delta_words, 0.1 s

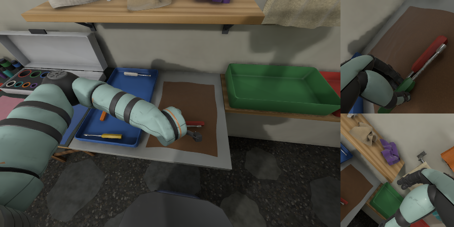R 124 -89 101, 0 100 0, 14 0 99, 81, tips 13 -10 103, 18 89 104, 3 90 105. L 6 429 228, 0 100 0, -10 0 -99, 14, tips 13 -25 105, 17 -52 106, 3 -52 105. Base. Head 9 41. Camera 455, -3 83 55, 100 4 0

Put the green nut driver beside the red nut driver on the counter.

R right 0 L right 0 open 1t500500500i501499500m500498500 B500500500 E499500
